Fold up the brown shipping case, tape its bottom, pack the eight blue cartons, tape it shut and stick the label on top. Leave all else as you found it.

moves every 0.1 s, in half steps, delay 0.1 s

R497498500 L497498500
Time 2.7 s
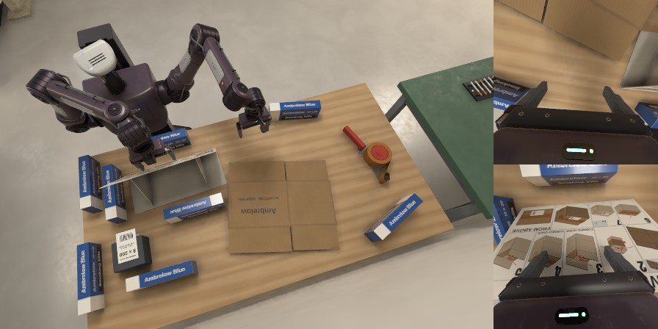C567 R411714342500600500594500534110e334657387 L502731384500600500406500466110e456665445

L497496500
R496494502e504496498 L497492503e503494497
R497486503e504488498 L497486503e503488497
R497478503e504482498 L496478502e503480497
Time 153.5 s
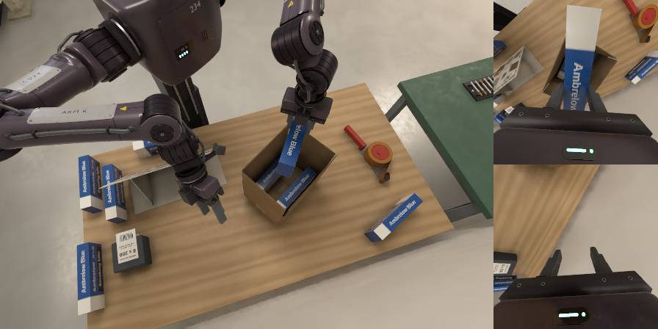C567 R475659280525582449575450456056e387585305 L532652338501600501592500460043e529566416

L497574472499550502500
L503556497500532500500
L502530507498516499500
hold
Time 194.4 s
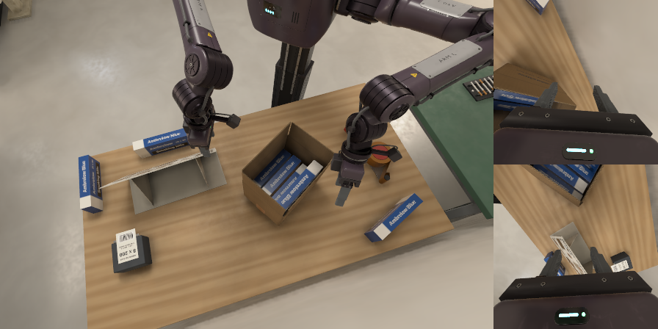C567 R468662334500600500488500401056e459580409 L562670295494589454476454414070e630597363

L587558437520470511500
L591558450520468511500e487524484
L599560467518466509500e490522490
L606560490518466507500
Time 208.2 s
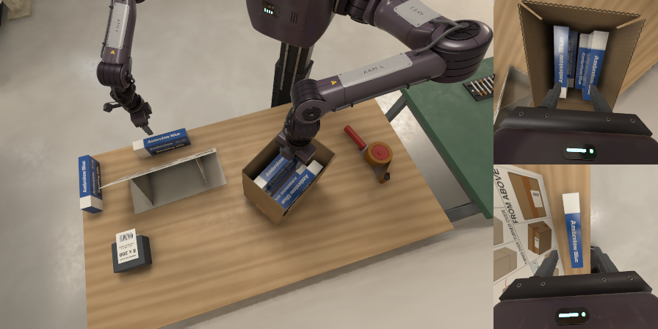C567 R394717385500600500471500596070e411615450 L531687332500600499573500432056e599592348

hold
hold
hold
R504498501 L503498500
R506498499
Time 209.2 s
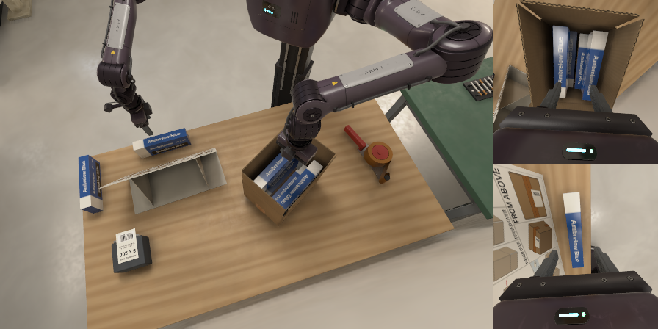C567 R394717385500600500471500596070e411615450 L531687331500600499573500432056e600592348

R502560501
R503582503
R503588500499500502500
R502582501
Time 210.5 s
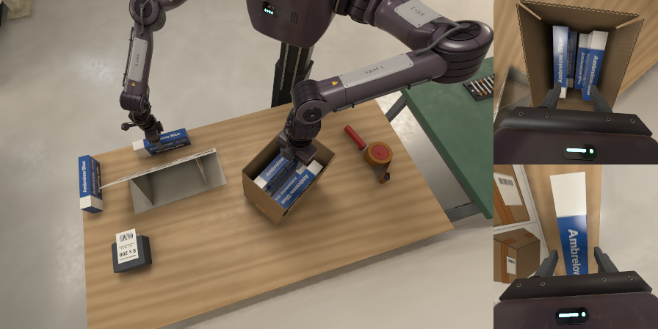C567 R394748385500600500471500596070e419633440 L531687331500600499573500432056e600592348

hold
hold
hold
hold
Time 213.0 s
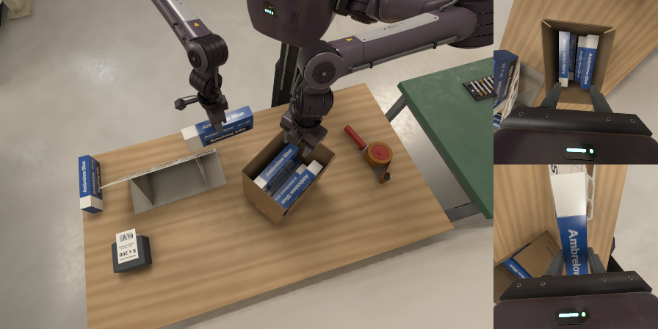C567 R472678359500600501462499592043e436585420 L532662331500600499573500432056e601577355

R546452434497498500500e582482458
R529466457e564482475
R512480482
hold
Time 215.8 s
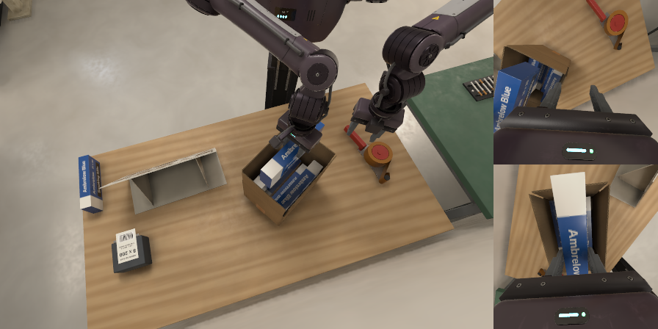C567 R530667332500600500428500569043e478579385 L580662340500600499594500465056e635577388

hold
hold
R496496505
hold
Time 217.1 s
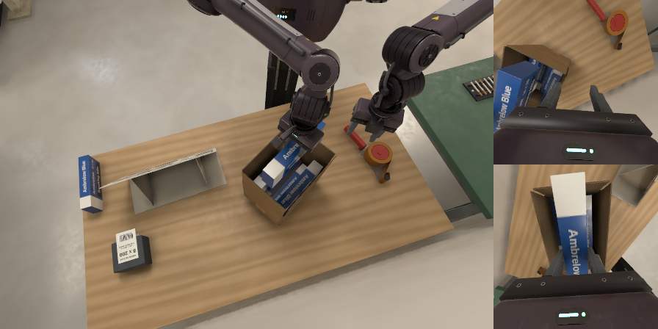C567 R531667332500600500427500568043e478579385 L579662340500600499594500465056e635577388

R499564502
R499584502
R500592500
R497594500499500502500
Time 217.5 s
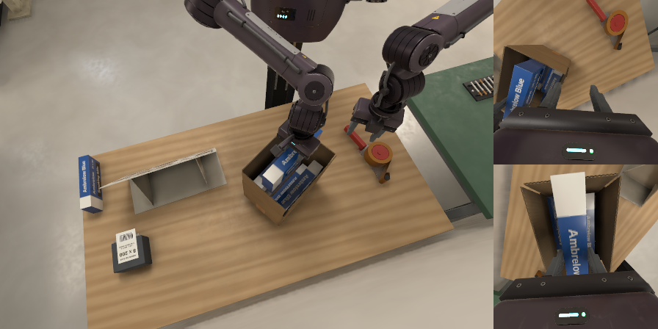C567 R531680332500600500427500568043e479586382 L579662340500600499594500465056e635577388

R497588503
R499578504
R499570504
R497568503e518544494
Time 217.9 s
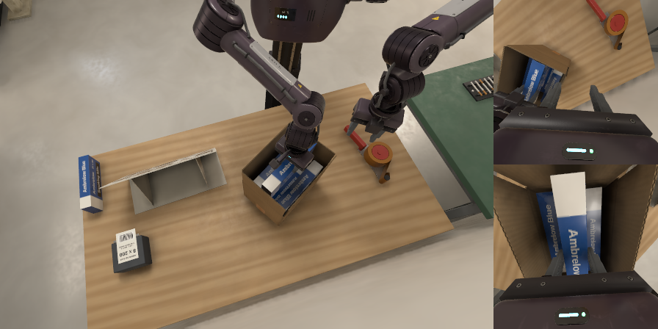C567 R531700331499600500427500568043e481598378 L579662340500600499594500465056e635577388

R495560503e518536497
R491544508502500501500e513532497
R487530513503500503500e503534497
R482522519505500504500e500528497
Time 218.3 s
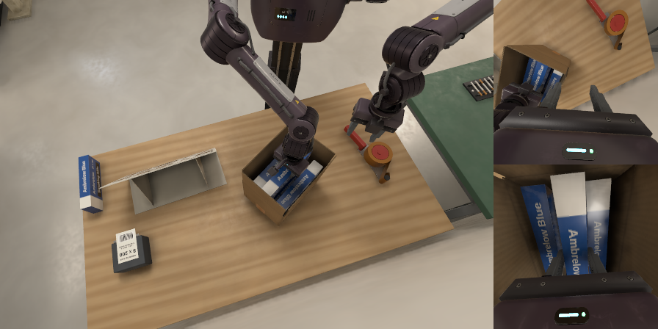C567 R531714332499600501427499568043e484606377 L579662340500600499594500465056e635577388

R477516522503500505500e496520499
R477510522503500505500e498510499
R482508519506500505500
R490502510
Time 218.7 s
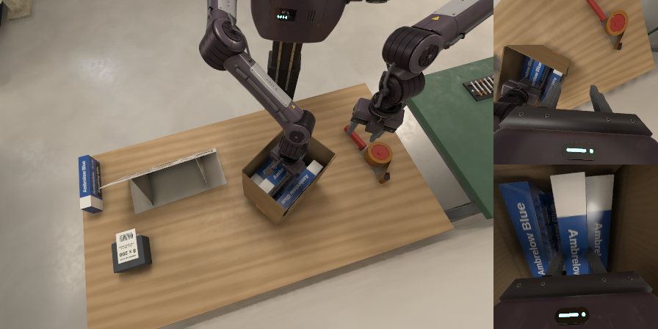C567 R527718335496600503427495568043e482610377 L579662340500600499594500465056e635577388

R503500500498500499500
R516498487494498495500
R525498479491498492500
R530496475492500491500 L497498503
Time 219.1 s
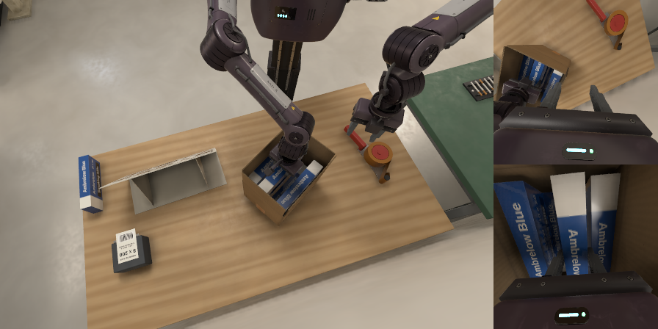C567 R528719335497600503427495568043e483611377 L579662340500600499594500465056e635576388

R530496475492500491500
R526498477492500491500
R519500482493500492513
R508498493495500496500
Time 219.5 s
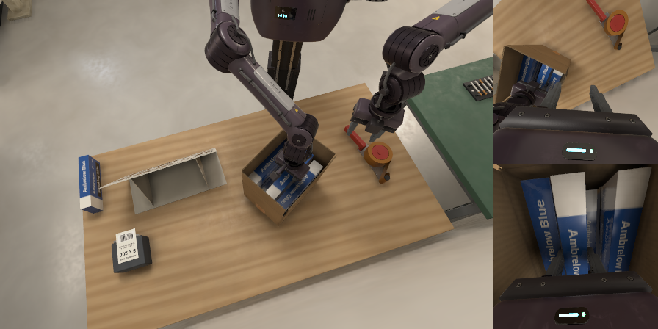C567 R534719329503600497427504568043e485612377 L579662340500600499594500465056e635576388

hold
R497496503
hold
hold
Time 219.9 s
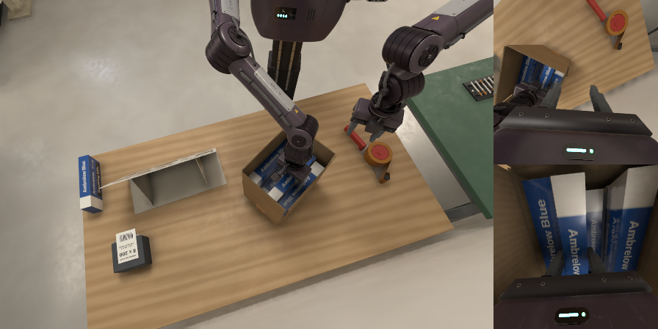C567 R535719327505600495427507568051e485613377 L579662340500600499594500465056e635576388

hold
hold
hold
R494468508502500501500
R489436514505500504500
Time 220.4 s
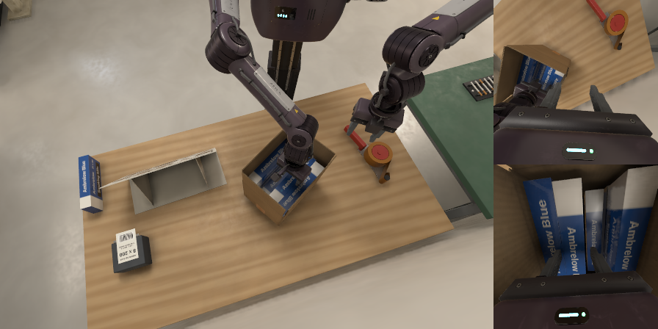C567 R535719328504600495427506568056e485613377 L579662340500600499594500465056e635576388

R485410516505500504500
R478396518503500505514
R460388521503498505500e467426512
R437396524505496504500e449426518
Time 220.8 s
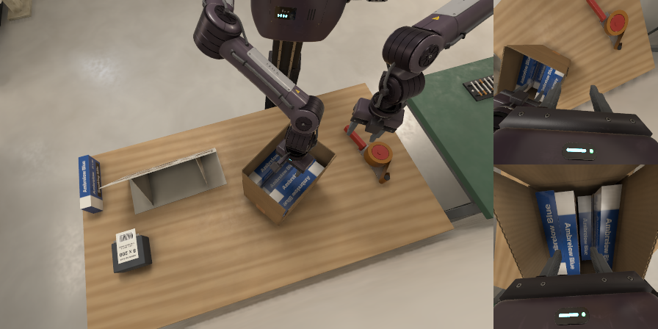C567 R532698330501600498426502568056e480601378 L579662340500600499594500465056e635576388

R403428525503492503500e423444523
R376462523502490501500e403464527
R363484523503488500500e401478533
R362490522503486500500e406484540
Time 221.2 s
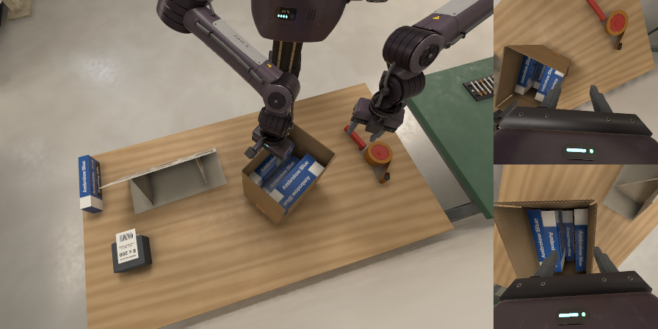C567 R510685335500600499422500563070e462588383 L579662340500600499594500465056e634577388

R363490523502486501500e412486545
R366490523500486500500e419488550
R369490523500488500500e419504553
R366490523500488500500e425514555
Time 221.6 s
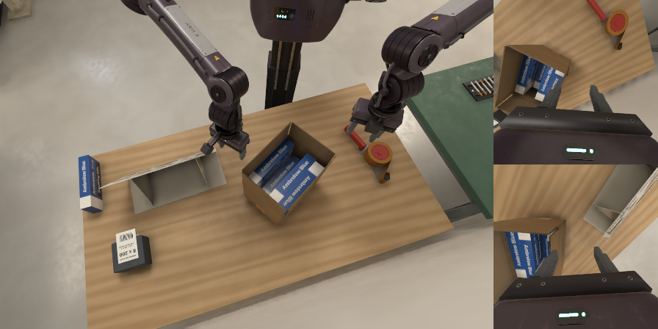C567 R480683339500600500416500554070e441584394 L579662340500600499594500465056e635577388

R364490522502486501500
R364490522502486501500
R366490523499488502500
R369494528499488502500e453520552
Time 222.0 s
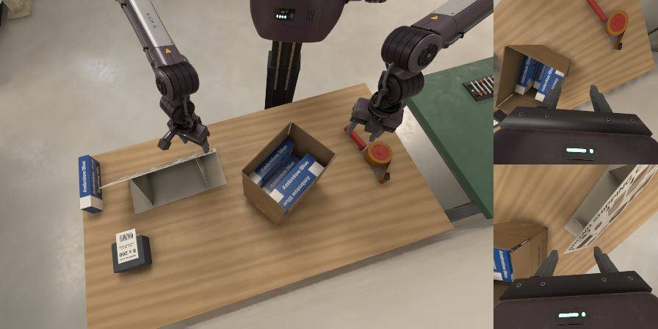C567 R450681344500600500411500545070e425586408 L579662340500600499594500465056e635577388

R370500537502486501500
R374510548502486501500
R382518557499486502500e461534561
R389526567499486502500e462544567
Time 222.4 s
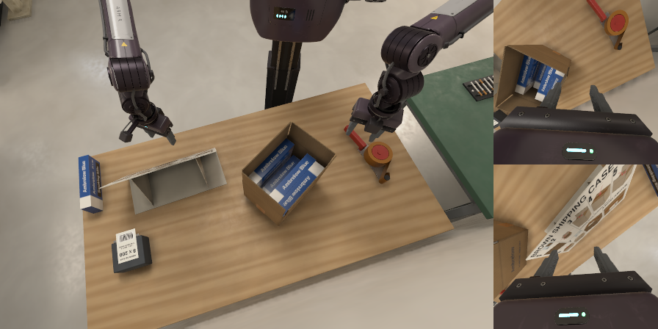C567 R421682352500600500407500536070e415590421 L579662340500600499594500465056e635577388

R396534578500486500500e467550566
R402538583500486500500e473550568
R404540584500486503500e480548566
R404540584500486503500e486548558
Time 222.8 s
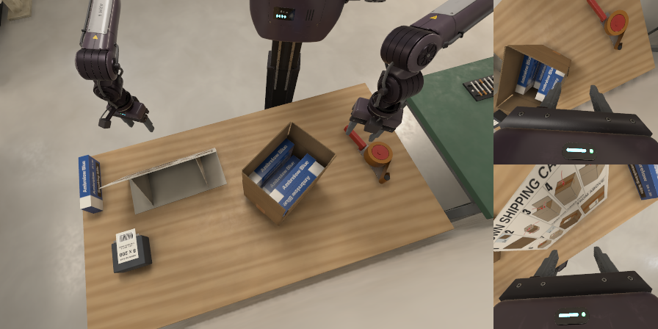C567 R398690369501600500403501526070e407601439 L579662340500600499594500465056e635577388

R407542584502486501500e491540549
R405542586500488500500e496530543
R404540584499488502500
R404540587500486503500
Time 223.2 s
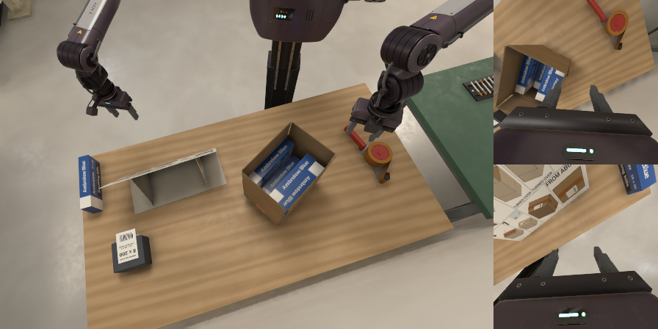C567 R376700387501600500401501516070e405611452 L579662340500600499594500465056e635577388

R405540586502486501500
R407540584500486500500
R408540580499486502500
R413536576499488502500e501508457
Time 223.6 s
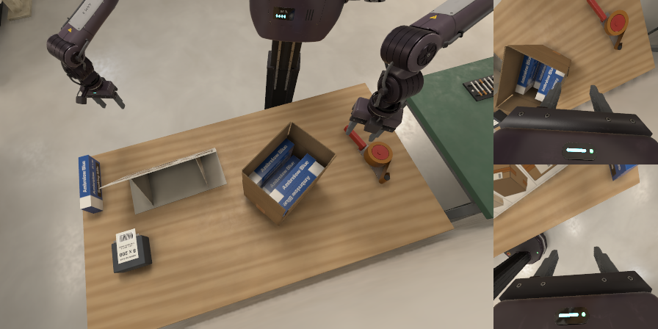C567 R355710406501600500400501506070e405613455 L579662340500600499594500465056e635577388

R433526561500490503500e501518457
R456518542500494503500
R480510522499496502500
hold
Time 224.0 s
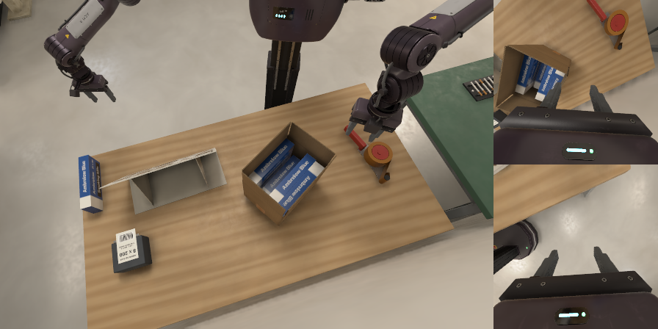C567 R341716418500600500400500499070e405616447 L579662340500600499594500465056e635577388

hold
hold
hold
hold
R504498501
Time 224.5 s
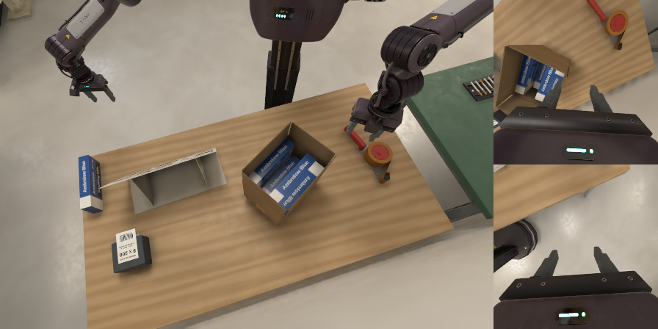C567 R341716418500600499400500499070e405616447 L579662340500600499594500465056e635577388

R507498501
hold
R506496502
hold
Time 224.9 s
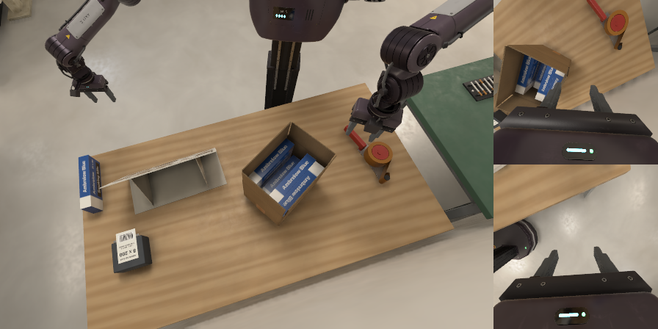C567 R341716417500600499400500499070e405616447 L579662340500600499594500465056e635577388

hold
hold
B504495505
B510485514
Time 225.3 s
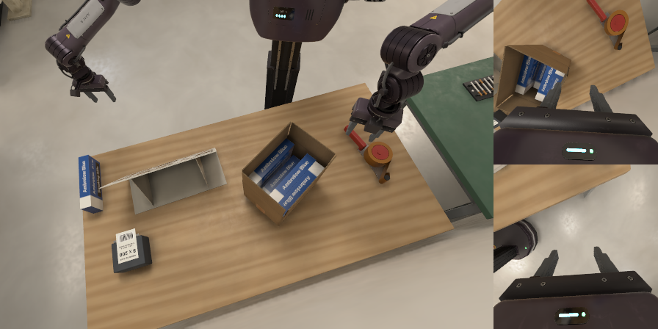C567 R341716417500600499400500499070e405616447 L579662340500600499594500465056e635577388

R501500498 B518474525
B526465534
B531458540
B534454544
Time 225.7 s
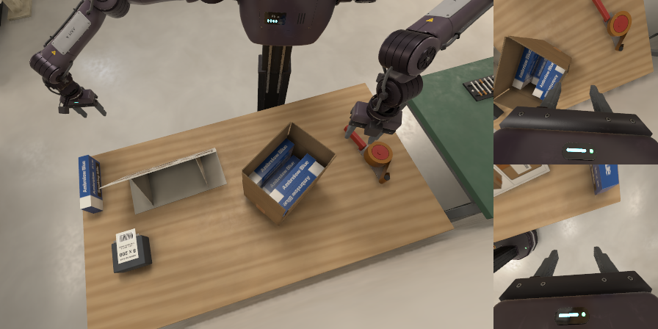C567 R334715393499600499400499490070e396616431 L577662337500600499596500473056e628577388

B535453545
B534456544
B530461539
B524467533
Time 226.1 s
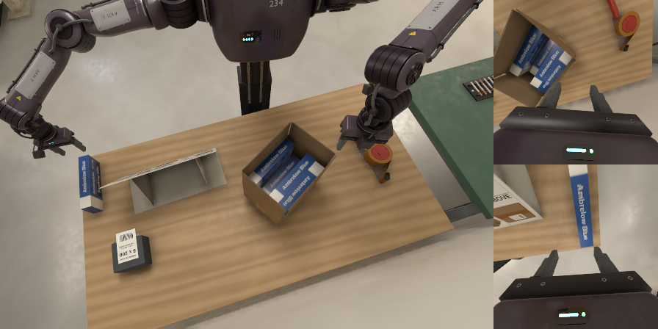C567 R322717352500600500403500477070e380616400 L570662329501600500599499486056e616577388

B517476524
B510487513
hold
hold
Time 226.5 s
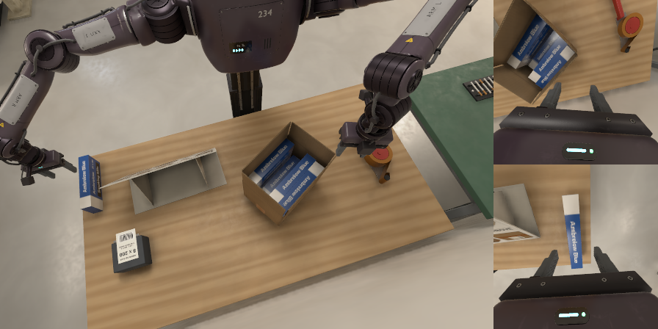C567 R320717334500600500404500471070e373615382 L569662325500600500600499492056e611577388

hold
hold
hold
hold
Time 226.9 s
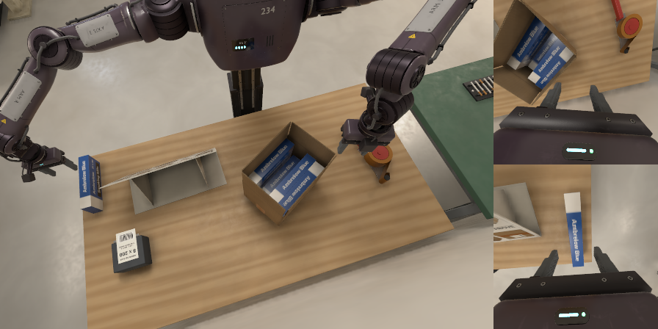C567 R321715335500600499404499471070e373616382 L571662327500600499600500492056e610577388

hold
hold
hold
hold
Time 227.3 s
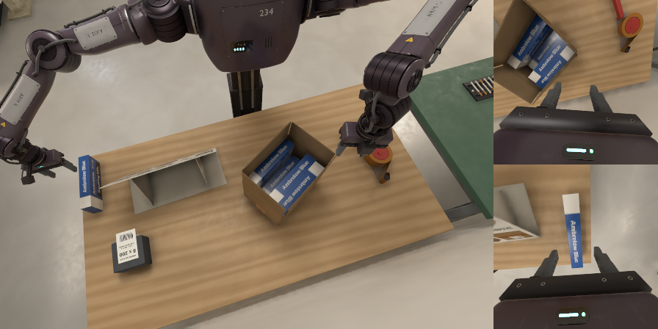C567 R320716335500600500404500471070e373616381 L570662326500600500600500492056e610577388

R505526504
R503560503 L500500500
R500582503
R500590503
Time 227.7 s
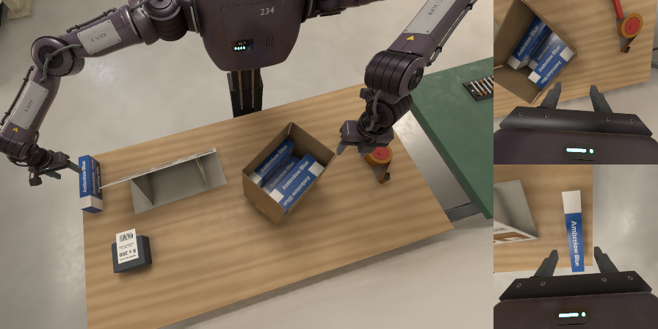C567 R321725335500600500404500471070e374618379 L570662326500600499600500492056e610577388

R503584505
R505570504
R502556504499502502500
R503544503
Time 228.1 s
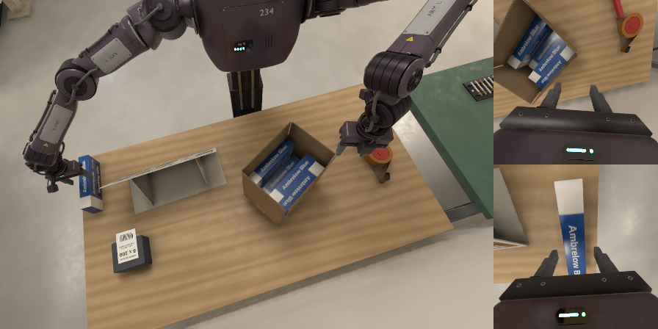C567 R321743335500600500404500471070e380632373 L570662326500600499600500492056e610577388

R505524504
R503506503
hold
R503496503500498500460
